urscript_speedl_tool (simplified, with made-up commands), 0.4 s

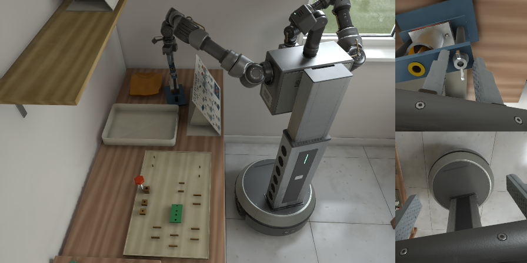R 509 1068 1555, 0 100 0, 97 0 23, 110. L -181 1037 1549, 0 100 0, 27 0 96, 31. Base. Camera 2063, -2 73 68, 100 2 0

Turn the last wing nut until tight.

right: speedl(in_tool([0.000, 0.000, 0.000, 0.00, 0.00, 0.00]), a=5)
right: rq_move(0)
left: speedl(in_tool([0.000, -0.001, 0.001, 0.00, 0.00, 0.00]), a=5)
left: rq_move(197)
set_base([0.000, 0.000, 0.000])
